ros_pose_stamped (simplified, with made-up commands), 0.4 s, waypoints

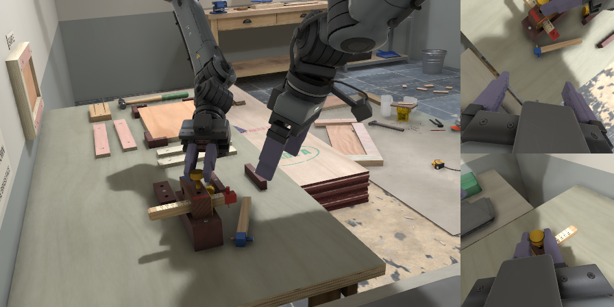R 306 85 135, 40 81 -43, 90 -44 0, 24. L 189 201 190, 25 -27 -93, -73 -68 0, 94. Base. Camera 445 822 482, -25 -89 -38, -96 29 -6
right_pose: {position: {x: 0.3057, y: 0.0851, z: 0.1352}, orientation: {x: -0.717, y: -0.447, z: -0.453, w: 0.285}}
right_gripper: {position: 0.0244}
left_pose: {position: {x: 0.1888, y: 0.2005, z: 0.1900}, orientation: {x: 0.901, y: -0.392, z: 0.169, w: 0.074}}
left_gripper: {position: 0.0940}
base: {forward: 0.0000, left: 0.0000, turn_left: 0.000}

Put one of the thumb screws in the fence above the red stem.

right_pose: {position: {x: 0.3066, y: 0.0847, z: 0.1300}, orientation: {x: -0.717, y: -0.448, z: -0.453, w: 0.283}}
right_gripper: {position: 0.0000}
left_pose: {position: {x: 0.1888, y: 0.2005, z: 0.1899}, orientation: {x: 0.902, y: -0.390, z: 0.168, w: 0.081}}
base: {forward: -0.0001, left: 0.0000, turn_left: 0.000}
